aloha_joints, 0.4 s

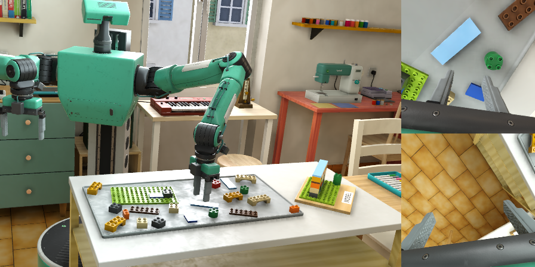R joints 102 25 -90 86 -80 95 -119, 633 -87 1000, 0 1 -100, 0 100 1, 110. L joints -53 126 26 87 116 -61 -37, 604 505 850, 0 0 -100, 77 63 0, 46. Torso joints 540. Base. Camera 2073 570 1514, -95 -6 -29, -9 99 9
[-0.929, 2.203, 0.462, 1.511, 2.022, -1.061, -0.639, 0.42, 1.772, 0.441, -1.579, 1.502, -1.398, 1.651, -2.072, 1.00, 0.540, 0.000, 0.000, 0.000]

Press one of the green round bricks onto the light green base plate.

[-1.001, 2.201, 0.478, 1.365, 2.066, -1.066, -0.661, 0.42, 1.772, 0.442, -1.579, 1.504, -1.398, 1.650, -2.072, 1.00, 0.540, 0.000, 0.000, -0.001]
